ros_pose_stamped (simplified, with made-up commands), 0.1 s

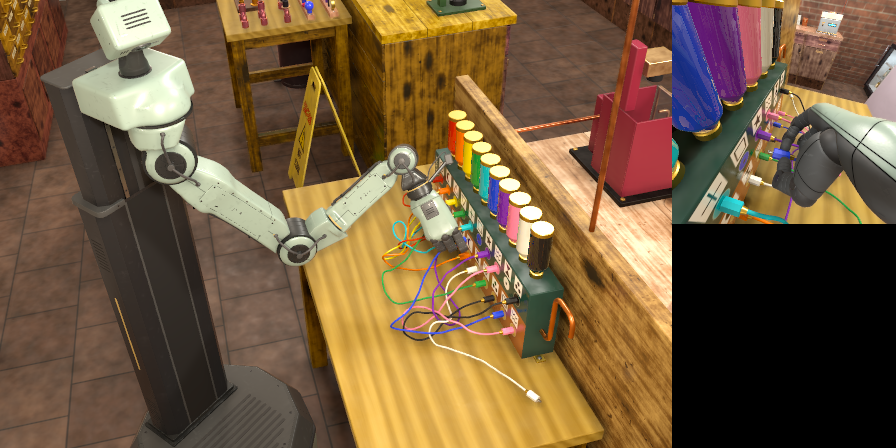R 561 447 154, 22 38 -90, 74 -67 -10, 1, tips 22 41 127, 28 69 130, 8 54 75, -14 51 67. Base. Camera 1251 -811 1331, -52 60 -61, 78 62 -6
pose: {position: {x: 0.5611, y: 0.4466, z: 0.1543}, orientation: {x: -0.896, y: -0.384, z: -0.180, w: 0.133}}
gripper: {position: 0.0010}
thumb: {thumb_x: 0.0219, thumb_y: 0.0414, thumb_z: 0.1273}
index: {index_x: 0.0279, index_y: 0.0690, index_z: 0.1303}
middle: {middle_x: 0.0081, middle_y: 0.0539, middle_z: 0.0753}
ring: {ring_x: -0.0136, ring_y: 0.0515, ring_z: 0.0670}
base: {forward: 0.0000, left: 0.0000, turn_left: 0.000}

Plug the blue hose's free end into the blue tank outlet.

pose: {position: {x: 0.5582, y: 0.4691, z: 0.1369}, orientation: {x: -0.888, y: -0.400, z: -0.175, w: 0.144}}
gripper: {position: 0.0000}
thumb: {thumb_x: 0.0264, thumb_y: 0.0569, thumb_z: 0.1202}
index: {index_x: 0.0280, index_y: 0.0525, index_z: 0.1198}
middle: {middle_x: 0.0081, middle_y: 0.0538, middle_z: 0.0756}
ring: {ring_x: -0.0136, ring_y: 0.0515, ring_z: 0.0668}
